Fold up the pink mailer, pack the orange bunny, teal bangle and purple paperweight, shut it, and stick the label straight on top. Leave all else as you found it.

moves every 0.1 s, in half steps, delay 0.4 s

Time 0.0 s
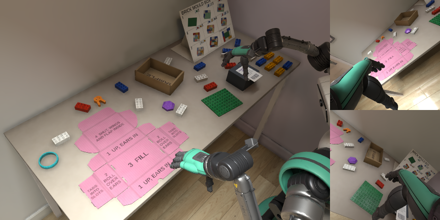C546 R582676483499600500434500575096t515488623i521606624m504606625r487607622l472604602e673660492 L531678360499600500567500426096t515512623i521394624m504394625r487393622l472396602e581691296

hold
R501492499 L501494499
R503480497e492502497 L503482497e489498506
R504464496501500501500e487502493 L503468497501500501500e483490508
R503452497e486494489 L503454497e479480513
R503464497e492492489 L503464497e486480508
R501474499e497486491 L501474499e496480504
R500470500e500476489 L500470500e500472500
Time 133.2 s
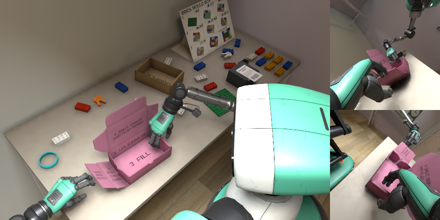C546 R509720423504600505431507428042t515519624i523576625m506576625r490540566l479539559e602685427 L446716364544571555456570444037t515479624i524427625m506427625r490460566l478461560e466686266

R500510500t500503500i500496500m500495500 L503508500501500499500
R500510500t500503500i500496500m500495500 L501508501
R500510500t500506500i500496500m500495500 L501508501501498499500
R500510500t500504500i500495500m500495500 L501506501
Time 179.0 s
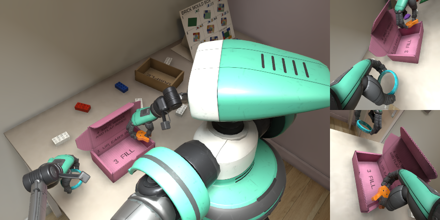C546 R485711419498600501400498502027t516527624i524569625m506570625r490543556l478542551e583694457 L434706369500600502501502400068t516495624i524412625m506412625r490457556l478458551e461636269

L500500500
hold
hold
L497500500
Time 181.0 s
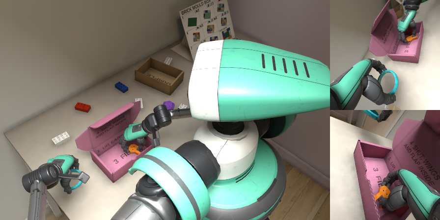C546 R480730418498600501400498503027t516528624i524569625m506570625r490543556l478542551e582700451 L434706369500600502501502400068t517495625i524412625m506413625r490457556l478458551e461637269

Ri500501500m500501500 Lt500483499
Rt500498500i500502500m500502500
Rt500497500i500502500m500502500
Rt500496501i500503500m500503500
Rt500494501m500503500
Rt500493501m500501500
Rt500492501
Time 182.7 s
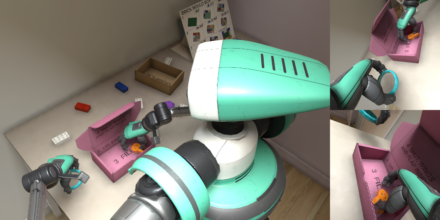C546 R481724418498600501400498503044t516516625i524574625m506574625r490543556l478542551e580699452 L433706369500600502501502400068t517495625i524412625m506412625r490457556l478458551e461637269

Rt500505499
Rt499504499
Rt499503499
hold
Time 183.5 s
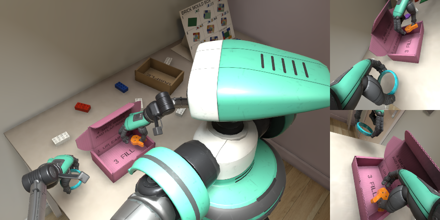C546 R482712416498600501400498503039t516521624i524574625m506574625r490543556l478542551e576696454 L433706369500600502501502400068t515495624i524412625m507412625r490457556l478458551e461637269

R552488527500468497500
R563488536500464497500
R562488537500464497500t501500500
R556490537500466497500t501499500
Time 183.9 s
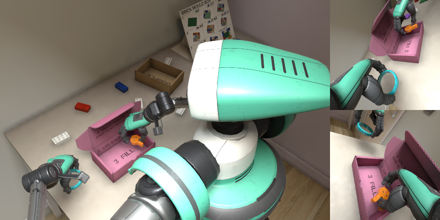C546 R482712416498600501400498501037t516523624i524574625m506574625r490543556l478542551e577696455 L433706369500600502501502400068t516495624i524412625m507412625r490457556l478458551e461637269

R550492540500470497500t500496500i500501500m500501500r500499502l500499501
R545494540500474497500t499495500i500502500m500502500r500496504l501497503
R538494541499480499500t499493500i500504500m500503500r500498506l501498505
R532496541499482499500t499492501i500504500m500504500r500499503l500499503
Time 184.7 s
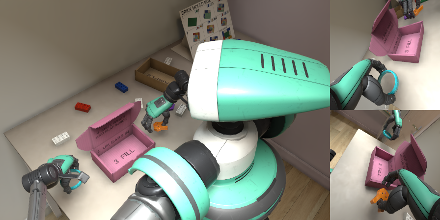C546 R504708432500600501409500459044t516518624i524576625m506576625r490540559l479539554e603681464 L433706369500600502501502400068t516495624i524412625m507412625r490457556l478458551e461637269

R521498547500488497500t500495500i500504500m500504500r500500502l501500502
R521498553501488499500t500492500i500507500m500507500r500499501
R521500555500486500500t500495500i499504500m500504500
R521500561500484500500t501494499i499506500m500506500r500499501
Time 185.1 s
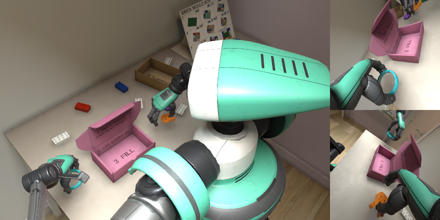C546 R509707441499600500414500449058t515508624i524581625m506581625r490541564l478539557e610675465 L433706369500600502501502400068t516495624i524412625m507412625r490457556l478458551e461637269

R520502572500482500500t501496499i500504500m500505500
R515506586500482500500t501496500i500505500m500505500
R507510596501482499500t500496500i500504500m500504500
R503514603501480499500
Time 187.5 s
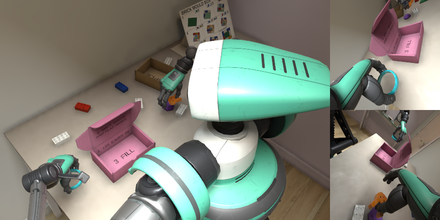C546 R516706461495600496425493434063t515510626i523588626m506588625r490540563l479539556e616670465 L434706369500600502501502400068t516495624i524412625m507412625r490457556l478458551e461637269

R454502419497526506500t500498500i500501500m500501500r500501497l500501498
R447502423496526507500t500503500i500498500m500499500l500501498
R441502429496526507500t500498500i500501500m500501500
R436504431497524508500t500502500i500499500m500499500r499501499l500501499
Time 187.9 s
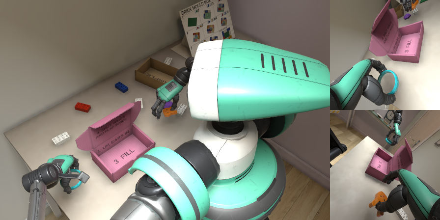C546 R510706446490599494417488445062t515511626i523588626m506588625r491540560l479540554e616671464 L433706369500600502501502400068t516495624i524412625m506412625r490457556l478458551e461637269

R433506434497524508500t500498500i500501500m500501500r499501499l500501499
R436508443499520507500t500502500i500499500m500499500r499501499
R438512448499516507500t500498500i500501500m500501500r500501499 Lt500483499i499510500m501507499
R431510453500512506500t500502500i500499500m500499500r500502499
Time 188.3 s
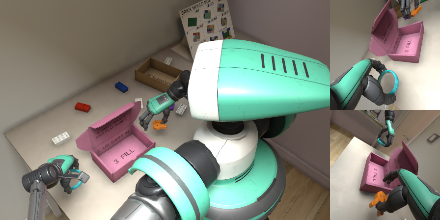C546 R497706428484598494409482464062t515511626i523588626m506588625r491541557l479541551e604685462 L434706369500600502501502400067t517495624i523412625m505413625r490457556l478458551e461637269

R428514461499508504500t500503500i500498500m500498500
R448538484500504503500t500508499i500494500m500494500r500501500
R475562503t500508498i500494499m500494499
R494566508t500509498i500492499m500492499 Lt499483499
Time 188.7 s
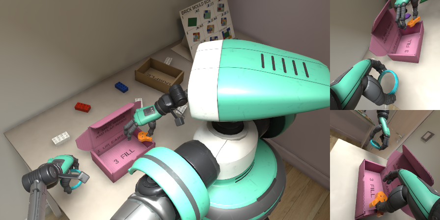C546 R483709415478597494406477476062t515511626i523588626m506588625r490542556l478542551e588696455 L433706369500600502501502400068t517495624i523412625m506413625r490457556l478458551e461637269

R500556506t500510498i500490499m500490499
R500548503t500510498i500490499m500490499
R501540501t499493501i501500500m500499501r500497507l501498507
R501532501t499488501i500503500
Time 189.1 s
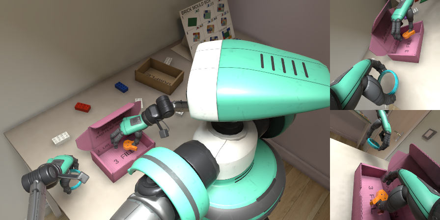C546 R474716412477597495405476479051t516517625i523583626m506583625r490543556l478542551e583700451 L433707369500600502501502400068t517495624i523412625m506413625r490457556l478458551e461637269

R501522501500500503500t499487501m500503501r500498506
R504510501498500513500t500492500i500501500
R508508503494500523500t500493501i500499500m500499500r500500502l500500502
R511508503493500527500r500500502
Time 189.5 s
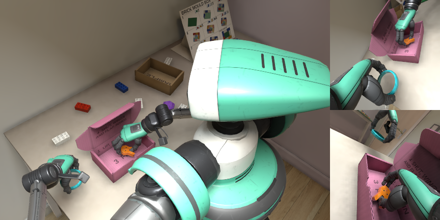C546 R474726413476597495405476479032t516526623i524573625m506574624r490543557l478541552e586701449 L433706369500600502501502400068t516495624i523412626m506412625r490457556l478458551e461637269

R511508503493500530500t500497501i500498500m500499500r500500503l500499502
R511508503494500531500t500502500m500498500r500500501
R508510503494502528500t501507499i500497499m500496499r500500498l500500498
R503510503t500498501i500499500m500499500r500500501l501500500
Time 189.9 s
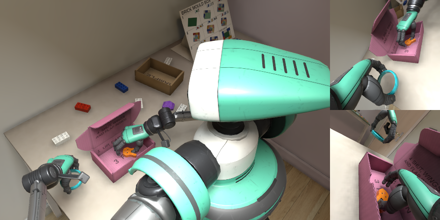C546 R474727413468594493408467479043t515519624i524577625m506577625r490540563l479540558e591702448 L434706369500600502501502400068t516495624i523412626m506412625r490457556l478458551e461637269

R499506501499500507500t500494501m500501500r500500501l500500501
Rt500491502i500501501l500500501
R500506500t500491501
Rt500490501
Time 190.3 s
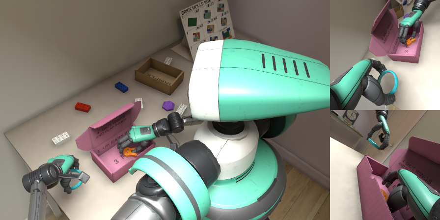C546 R476727413449585489417448481037t515523623i524575625m506574625r490540565l479539559e601701446 L434706369500600502501502400068t516495624i523412626m506412625r490457556l478458551e461637269

hold
Rt500494501i500498500m500498500
Rt499493502
Rt499498501i500496500m500497500
R503508500t500499501i500498500m500499500
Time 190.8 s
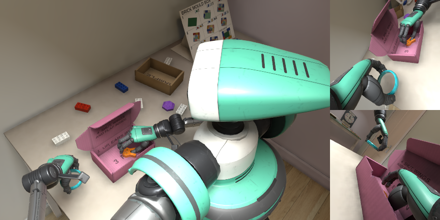C546 R476727413446584489418445482036t515524624i524574626m506574625r490540566l479539559e602701446 L434706369500600502501502400068t516495624i523412626m506412625r490457556l478458551e461637269

R504508501t500504499i500496499m500497499r500500498l500500499
R504506501t501509498i499494499m500495499r500500497l501500497
R504504501t500506499
R508502503t501508498i499495499m500495499r500500497
R511500503t500507498i500495499m500495499r500500497l501500498 Lt502483500m500507499
R507498501500500494500t500507498i500495499m500495499l500500498
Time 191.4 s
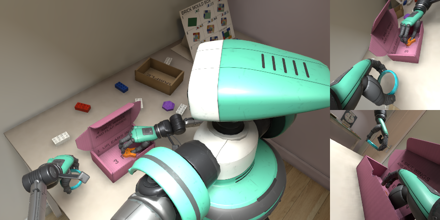C546 R477727414447584489418446482028t515528623i524570625m506572624r490540565l478539559e603701446 L434706369500600502501502400068t516495624i523412626m506412625r490457556l478458551e461637269

R504496501503500489500t500505499r500500497l500500498
R504494504504500482500t500504500i500497500m500497500l500500498
R507494507506498475500t500498501i500500501m500501501r500501497l500501498
R510494510506498472500t500496502i500501501r500501499
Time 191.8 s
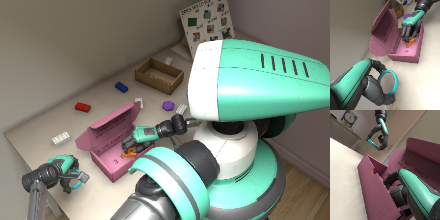C546 R478728414447584489418446482013t516536621i523563624m506565623r490540561l479539556e605700446 L434706369500600502501502400068t516495624i523413626m506413625r490457556l478458551e461637269

R511496511506500472500t500496501m500502501r499502500l500501500
R507498507504500476500t500500501i500498500m500499501l500500501 Lt500483499i500509500
R501500501504500482500t500503499i500497499m500498500
R500504500503500486500t500505499i500497499m500497499l501500500
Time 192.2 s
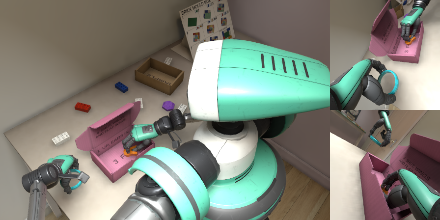C546 R480727415460591492411459479010t516538622i523562625m506563623r490541558l479540553e602699449 L433706369500600502501502400068t517495625i523412626m506413625r490457556l478458551e461637269

R500506500503500486500t499491502i501505501m500503501r500498507l501499506
R501506501503500483500t499490502
R504506501504500482500t500489502i501507501m500505501
R504506501504500479500t500493501i501508501m500505501
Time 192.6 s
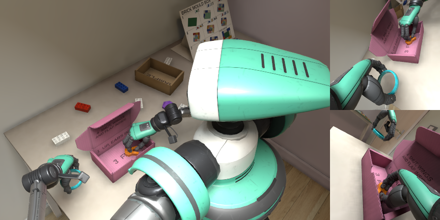C546 R481727417475597495406475479010t516537623i523562625m506563624r490542559l478540554e596698452 L433706369500600502501502400068t517495624i524412626m506413625r490457556l478458551e461637269

R503506500504500479500t500497500
R503506500504500479500t500495500i500510500m500507500
R506506500504500482500
R506508500503500489500i500509500m500506500
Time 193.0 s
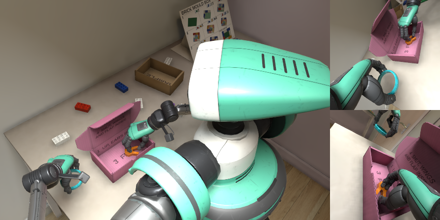C546 R482727417486599497404486478024t515528624i524566625m506567625r490540566l479539559e591698453 L434706369500600502501502400068t517495624i524412626m506413625r490457556l478458551e461637269

Rt500498500
R500508500500500497500m500502501
Ri501504501
R500502500m500500501
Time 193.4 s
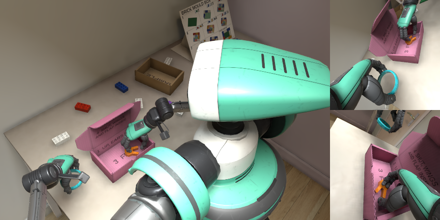C546 R483726417499600500402499478036t515523624i523573624m506573625r490540566l479539560e584697454 L434706369500600502501502400068t517495624i524412626m506413625r490457556l478458551e461637269

R500476500i501503502
R501446499i500501501m500500501
R509422497500494500500i500496500m500498500
R518422499500490500500t500498500i499497499m500500499
R528444509500488500500
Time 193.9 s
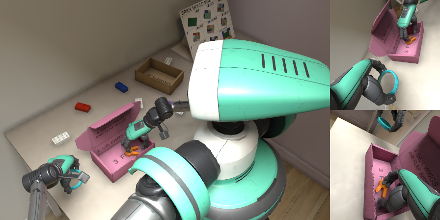C546 R484726417499600500403499478038t515522624i524575625m506574625r490540566l479539560e583697454 L434706369500600502501502400068t517495624i524412626m506413625r490457556l478458551e461637269

R535470522500486500500t500496500i500502500m500503500e531474526
R543486536499484499500t500495500i500504500m500504500
R549490544500482497500t500496500i500503500
R553492549500482500500t500494500i500505500m500505500
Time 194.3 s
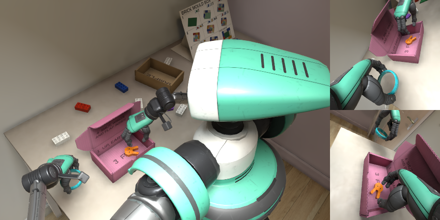C546 R485712417500600500403500474038t515521624i524574626m506573625r490540566l479539560e580694457 L433706369500600502501502400068t517495624i524412626m506413625r490457556l478458551e461637269

R556496554500482500500t500497500i500502500m500502500
R556496566499480499500t500494500i500506500m500506500
R556496577499476499500t500498500i500502500m500502500
R553496588500476500500t500493500i500507500m500507500
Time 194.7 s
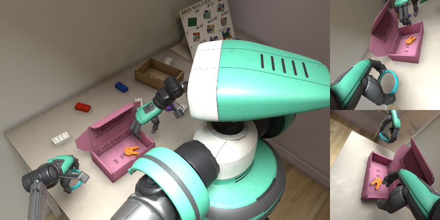C546 R494708424500600500407500463046t515517624i524577625m506577625r490540566l479539560e590688463 L433706369500600502501502400068t517495624i524412626m506413625r490457556l478458551e461637269

R551498595501476499500t500498500i500502500m500502500
R544498597500476497500t500493500i500507500m500507500
R536502597499476499500t500498500i500502500m500502500
R524506599500478500500t500493500i500507500m500507500
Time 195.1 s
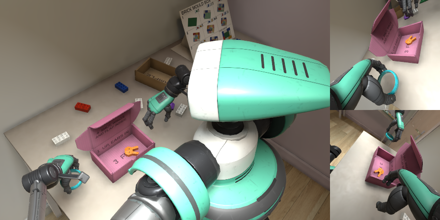C546 R506707437500600500413500450056t515512624i524582625m506582625r490540566l479539560e606679465 L434706369500600502501502400068t517495624i524412626m506413625r490457556l478458551e461637269

R514512603500480500500t501497500i500502500m500503500
R503518606501480499500t501493500i500507500m500507500
R495518598501482499500i500504500
R495512558t500496500
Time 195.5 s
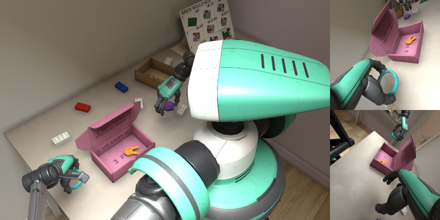C546 R515706458500600500423500436067t514506625i524588626m506588625r490540566l479539560e613672466 L434706369500600502501502400068t517495624i524412626m506413625r490457556l478458551e461637269

R498504518501496499500
hold
hold
hold
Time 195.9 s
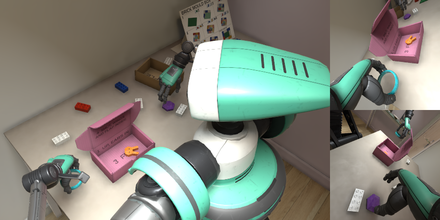C546 R517710481500600500434499425080t515499625i524594626m506594625r490540566l479539560e604674468 L433706369500600502501502400068t517495624i524412626m506413625r490457556l478458551e461637269

R499508501m500499500
R500542506499504501500t500502500m500498500
R500578508496506504500t500507500i500497500m500496500r500500498l500500498
R500586506t500501500i500501500m500499500r500501500l500499500
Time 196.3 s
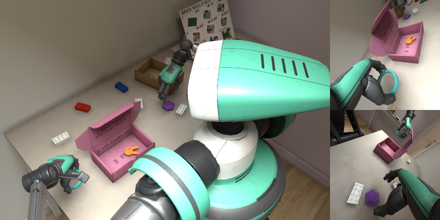C546 R517710482500600500435500424081t515499625i524594626m506595625r490540566l479539560e604674468 L434706369500600502501502400068t517495624i524412626m506413625r490457556l478458551e461637269

R500572503t500504500i500497500m500497500 Lt499483499i499509500
R500554500t500499500i500499500m500499500r500500501l500500501
R500540500t500503500m500498500
R500522500t500499500i500499500m500500501
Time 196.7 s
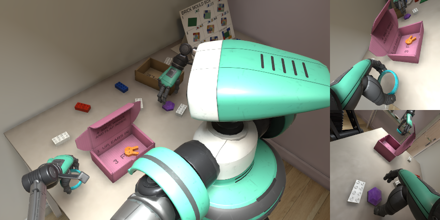C546 R517718483499600499433498426078t515501625i524594626m506593625r490540566l479539559e604677467 L433706369500600502501502400068t517495624i524412626m506413625r490457556l478458551e461637269

Rt499500500m500501500
Rm500501500
Rm500501500
Lt502483499
